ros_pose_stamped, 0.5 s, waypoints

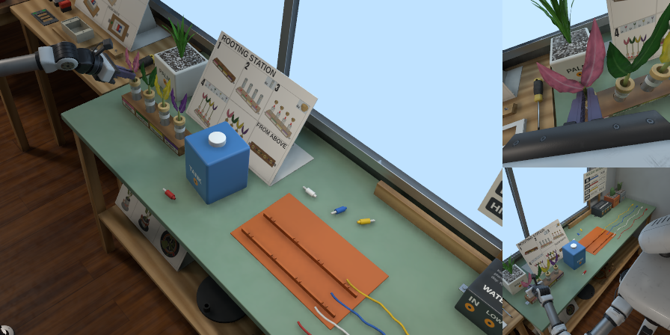R 820 180 137, 81 -13 -58, -16 -99 0, 7. Base. Camera 155 -1046 1156, 49 48 -72, 74 -67 6
pose: {position: {x: 0.8196, y: 0.1796, z: 0.1373}, orientation: {x: 0.885, y: -0.070, z: 0.459, w: 0.036}}
gripper: {position: 0.0066}
base: {forward: 0.0000, left: 0.0000, turn_left: 0.000}

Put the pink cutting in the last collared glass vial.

pose: {position: {x: 0.8200, y: 0.1793, z: 0.1287}, orientation: {x: 0.885, y: -0.070, z: 0.459, w: 0.036}}
gripper: {position: 0.0216}
base: {forward: 0.0002, left: -0.0003, turn_left: 0.000}
